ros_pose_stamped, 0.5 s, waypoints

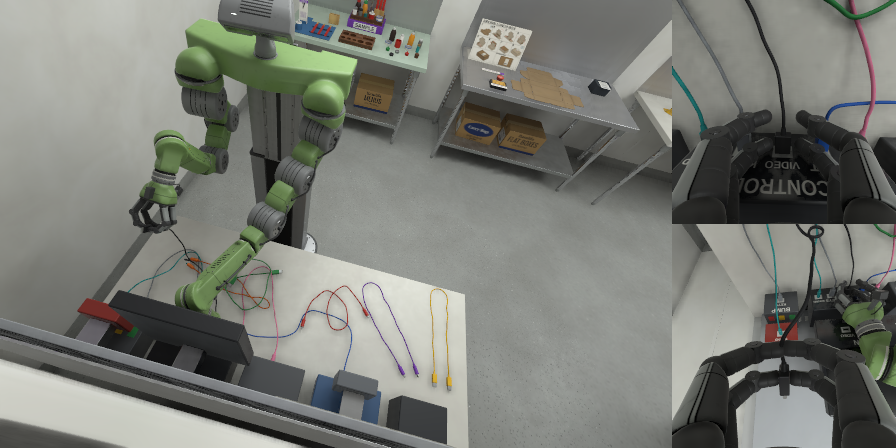R 508 -187 311, 71 -6 -71, 8 100 0, 0, tips 18 -5 128, 18 5 129, -18 11 130, -18 -11 130. L 679 20 50, 10 -1 -100, -2 100 -1, 26, tips 19 20 146, 18 -21 147, -18 -21 147, -18 21 147. Base. Camera 893 354 1124, -59 -3 -81, -23 96 14
right_pose: {position: {x: 0.5078, y: -0.1871, z: 0.3109}, orientation: {x: 0.039, y: 0.923, z: -0.015, w: 0.383}}
right_gripper: {position: 0.0000}
right_thumb: {thumb_x: 0.0179, thumb_y: -0.0048, thumb_z: 0.1279}
right_index: {index_x: 0.0184, index_y: 0.0046, index_z: 0.1287}
right_middle: {middle_x: -0.0184, middle_y: 0.0112, middle_z: 0.1296}
right_ring: {ring_x: -0.0184, ring_y: -0.0111, ring_z: 0.1298}
left_pose: {position: {x: 0.6790, y: 0.0199, z: 0.0497}, orientation: {x: -0.010, y: 0.999, z: -0.005, w: 0.049}}
left_gripper: {position: 0.0258}
left_thumb: {thumb_x: 0.0188, thumb_y: 0.0203, thumb_z: 0.1465}
left_index: {index_x: 0.0184, index_y: -0.0215, index_z: 0.1465}
left_middle: {middle_x: -0.0184, middle_y: -0.0207, middle_z: 0.1466}
left_ring: {ring_x: -0.0184, ring_y: 0.0210, ring_z: 0.1470}
base: {forward: 0.0000, left: 0.0000, turn_left: 0.000}

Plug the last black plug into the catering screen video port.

right_pose: {position: {x: 0.5076, y: -0.1871, z: 0.3111}, orientation: {x: 0.039, y: 0.923, z: -0.015, w: 0.383}}
right_thumb: {thumb_x: 0.0190, thumb_y: 0.0141, thumb_z: 0.1126}
right_index: {index_x: 0.0184, index_y: -0.0255, index_z: 0.1004}
right_middle: {middle_x: -0.0184, middle_y: -0.0214, middle_z: 0.1012}
right_ring: {ring_x: -0.0184, ring_y: 0.0214, ring_z: 0.1011}
left_pose: {position: {x: 0.6741, y: 0.0198, z: 0.0607}, orientation: {x: -0.010, y: 0.999, z: -0.004, w: 0.049}}
left_gripper: {position: 0.0266}
left_thumb: {thumb_x: 0.0188, thumb_y: 0.0212, thumb_z: 0.1464}
left_index: {index_x: 0.0184, index_y: -0.0220, index_z: 0.1465}
left_middle: {middle_x: -0.0184, middle_y: -0.0215, middle_z: 0.1467}
left_ring: {ring_x: -0.0184, ring_y: 0.0214, ring_z: 0.1470}
base: {forward: 0.0001, left: 0.0000, turn_left: 0.000}
